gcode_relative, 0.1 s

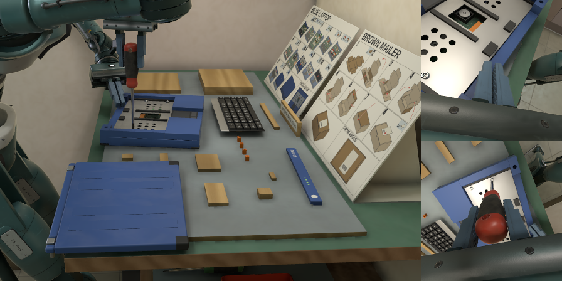R 294 -90 206, 0 -1 -100, -91 42 -1, 33. L 283 107 49, 14 -82 -56, -99 -16 0, 3. Base. Camera 151 -1304 506, 25 90 -37, 97 -25 3

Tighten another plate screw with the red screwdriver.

T1 G91 G1 X0.5 Y0.1 Z0.2 A0.2 B0.0 C12.9 S18.3
T2 G91 G1 X0.0 Y0.0 Z0.0 A0.0 B0.0 C0.0 S6.6
